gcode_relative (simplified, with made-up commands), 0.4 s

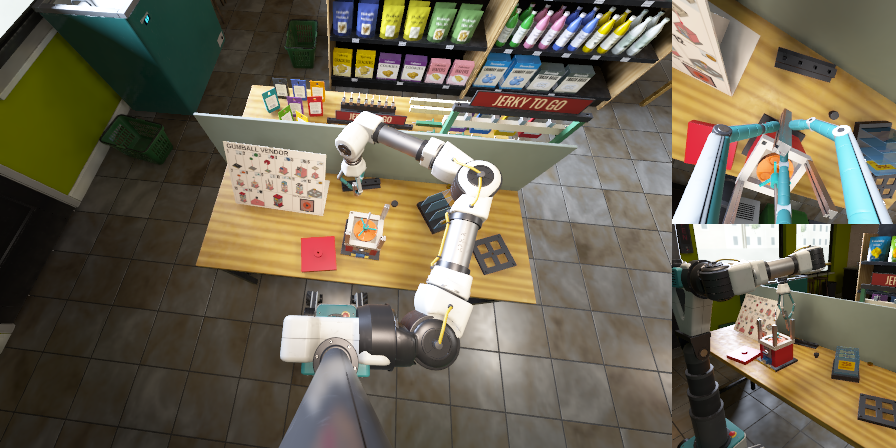R 567 -64 226, 2 -11 -99, -13 -99 11, 16, tips 0 -13 198, 14 8 199, -12 7 199. Base. Camera 59 -4 1127, 36 1 -93, 3 -100 0

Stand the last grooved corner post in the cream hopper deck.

G91 G1 X-27.7 Y3.2 Z17.2 A0.4 B5.7 C31.3 S1.3
